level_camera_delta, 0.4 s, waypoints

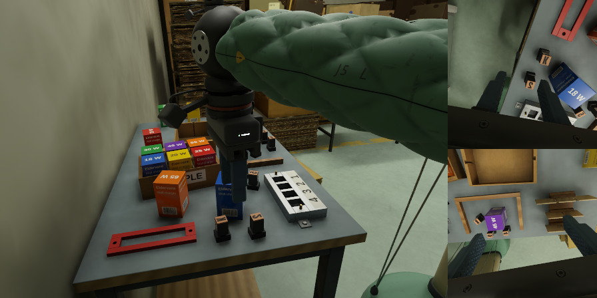R -24 73 911, 1 100 0, -31 1 95, 110. L 5 222 346, 1 100 0, -29 0 96, 46. Camera 372, -2 41 91, 100 5 0

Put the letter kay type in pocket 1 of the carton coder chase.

R498500503500500500500 L476555542500501501500
